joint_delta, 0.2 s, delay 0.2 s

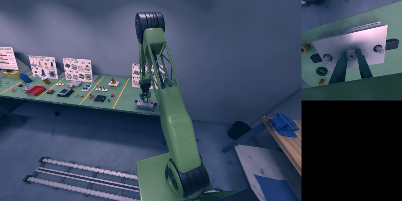R joints -5 47 119 0 13 26, 747 56 69, 0 0 -100, 38 93 0, 27. Torso joints 816. Base. Camera 18 176 858, 68 -16 -72, -23 -97 0

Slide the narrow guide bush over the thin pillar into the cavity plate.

R500499501500500500515 B500500500
